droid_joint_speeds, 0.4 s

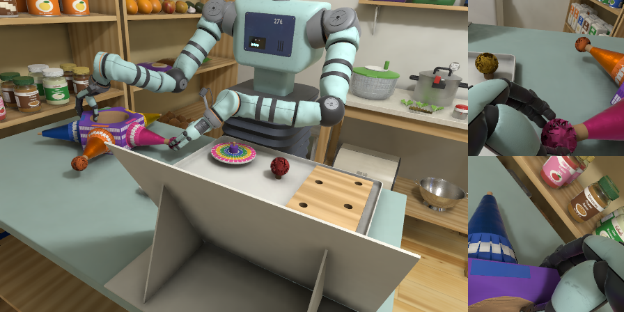R joints 38 13 14 77 14 -126 110, 533 -417 79, 0 0 -100, 14 -99 0, 37, tips 12 14 105, 19 63 106, 3 64 105. L joints 45 21 -63 95 27 -60 135, 467 -96 58, 6 -77 -64, -96 -21 17, 34, tips 12 -16 104, 18 -61 106, 3 -63 106. Torso joints 331. Base. Camera 1159 483 470, -78 -43 -45, -50 86 6

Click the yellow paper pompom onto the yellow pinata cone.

[0.09, 0.03, 0.03, 0.15, 0.14, -0.21, -0.11, 0.41, 0.002, -0.017, 0.001, 0.001, 0.017, 0.001, 0.000, 0.017, 0.000, 0.27, 0.22, -0.06, 0.15, 0.39, -0.27, -0.30, 0.30, 0.003, 0.030, 0.001, 0.000, -0.033, 0.000, 0.000, -0.028, 0.000, 0.000, 0.000, 0.000, 0.000]
